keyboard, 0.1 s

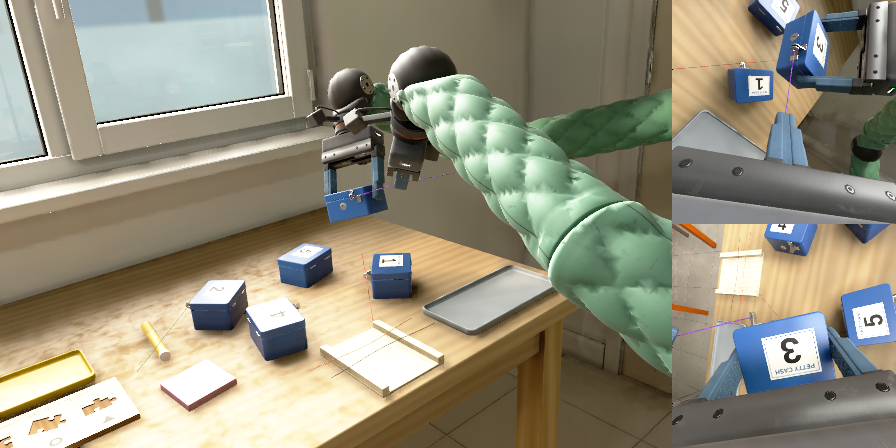R 8 285 955, -5 84 -55, -82 28 50, 90. L 85 235 861, -10 79 61, 28 -57 78, 0. Camera 448, -3 33 94, 100 9 0

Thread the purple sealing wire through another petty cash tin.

R> x10 L> a3 f1 w1
